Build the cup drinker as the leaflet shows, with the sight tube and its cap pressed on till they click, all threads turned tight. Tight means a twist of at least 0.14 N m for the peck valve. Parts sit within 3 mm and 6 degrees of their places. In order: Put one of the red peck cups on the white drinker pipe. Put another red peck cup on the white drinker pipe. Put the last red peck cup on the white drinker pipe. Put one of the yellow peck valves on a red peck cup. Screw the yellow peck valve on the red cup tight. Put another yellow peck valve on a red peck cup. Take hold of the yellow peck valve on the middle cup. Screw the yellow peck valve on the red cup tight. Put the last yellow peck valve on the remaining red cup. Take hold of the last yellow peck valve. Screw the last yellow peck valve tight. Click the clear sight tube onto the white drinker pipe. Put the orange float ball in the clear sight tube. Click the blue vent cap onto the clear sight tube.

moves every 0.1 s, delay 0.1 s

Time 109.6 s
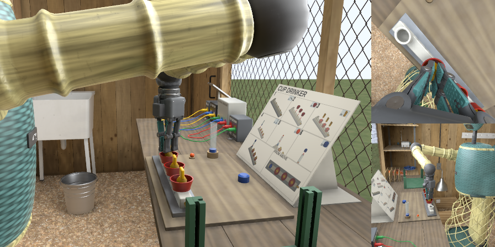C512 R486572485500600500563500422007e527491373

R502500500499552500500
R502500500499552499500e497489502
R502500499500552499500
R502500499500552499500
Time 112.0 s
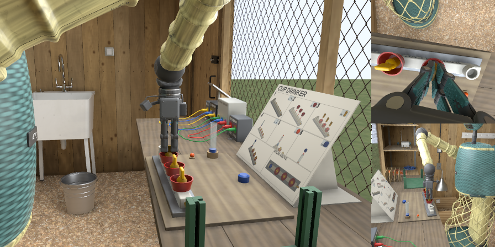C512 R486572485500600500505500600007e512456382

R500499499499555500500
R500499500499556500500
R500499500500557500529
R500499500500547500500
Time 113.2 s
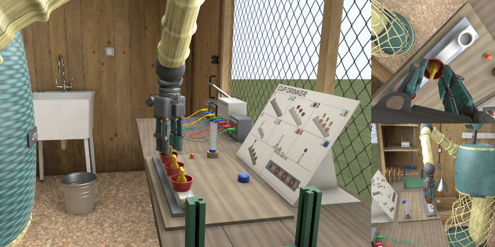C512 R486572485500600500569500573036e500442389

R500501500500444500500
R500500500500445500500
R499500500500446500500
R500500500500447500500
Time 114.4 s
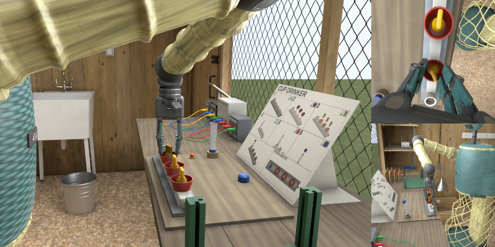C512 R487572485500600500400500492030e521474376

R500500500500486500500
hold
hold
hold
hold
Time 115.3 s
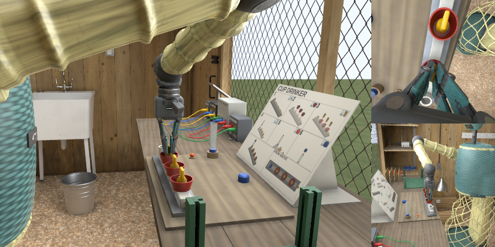C512 R486572485501600500400500492010e522474377

hold
hold
hold
hold
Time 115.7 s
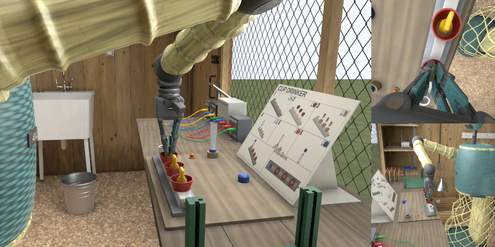C512 R486572485501600500402501482008e522475376

R500500500500503500519
hold
hold
hold
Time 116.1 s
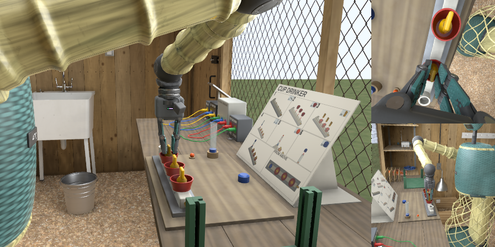C512 R486572485501600500401500483027e522475376

R500498500
R500489500500501500500
R500477501
R501465503500498500500
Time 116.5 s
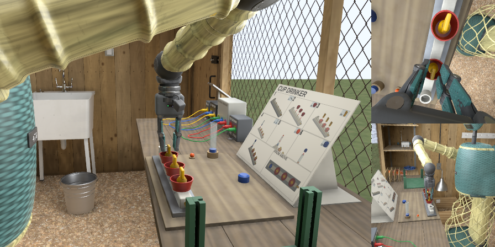C512 R486569485501600500401501485027e522474376

R505459507500494500516
R513466516500487500500
R520480524500479500500
R524492531500474500500
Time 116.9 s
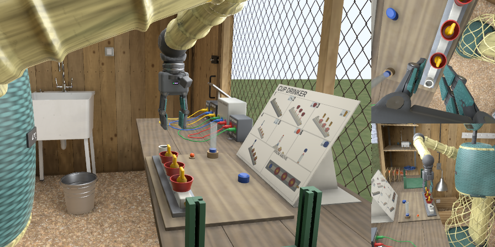C512 R490553489501600500404501471043e520468375

R526499534500472500500
R526500533500472500500
R526501533500472500500
R527501533500472500500
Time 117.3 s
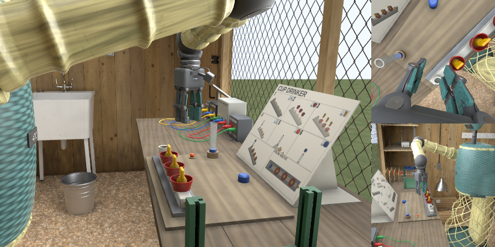C512 R502552503500600499425499434043e520476384

R527501533501472499500
R527501534501472499500
R526501533501472499500
R524501531501474499500
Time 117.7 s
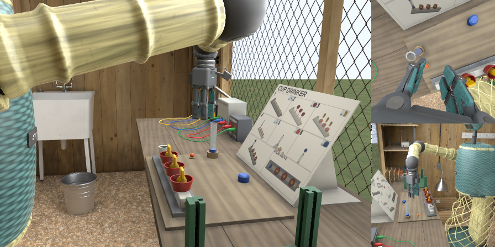C512 R514552517499600499459499409043e517485396

R522501527501477499500
R515504518501484499500
R507508509501491499500
R503506504
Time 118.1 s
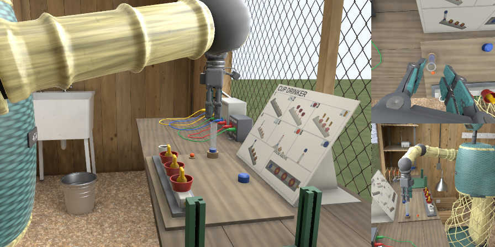C512 R522554527500600500487500401043e513491406

hold
R500500500
hold
R500501500
R499508500
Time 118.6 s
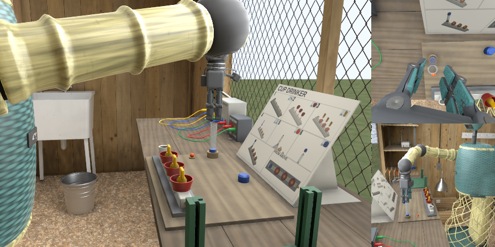C512 R523555527500600500489500401043e513492407

R498516500
R499521500
R500522500
R500520500
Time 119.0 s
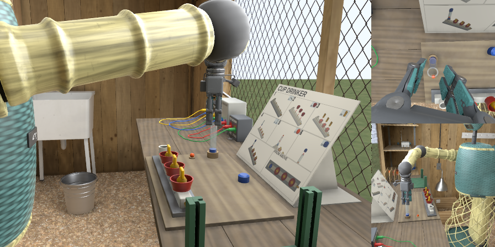C512 R523561527500600500489500401043e513495407

R499516500
R499509500
R500503500
hold
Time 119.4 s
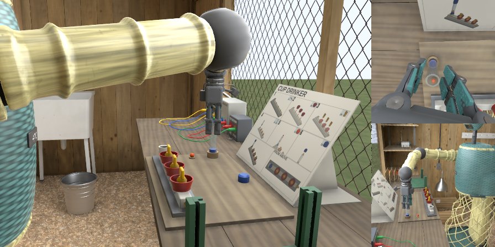C512 R523568527500600500489500401043e514498407

R500500500500500500460
R500499500500500500460
R500499500500500500464
hold
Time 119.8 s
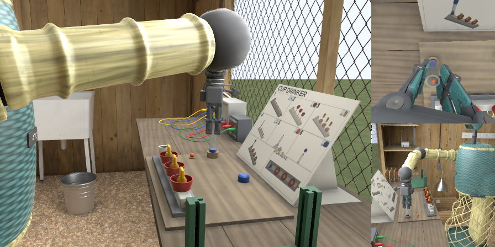C512 R523568527500600500489500401022e514498407

hold
hold
R499490500
R499478500
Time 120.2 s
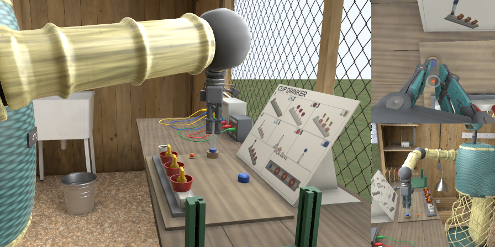C512 R523567527500600500489500401021e514498407

R499466499
R497460498
R487466494
R474477488
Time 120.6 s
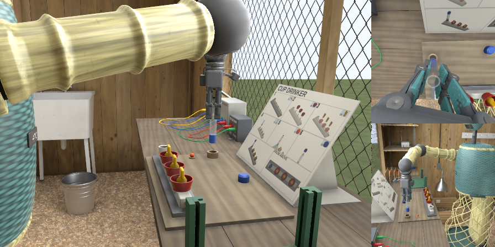C512 R521552527500600501489501401021e513491406

R461488481
R452496476
R448500475499500501500
R449500476
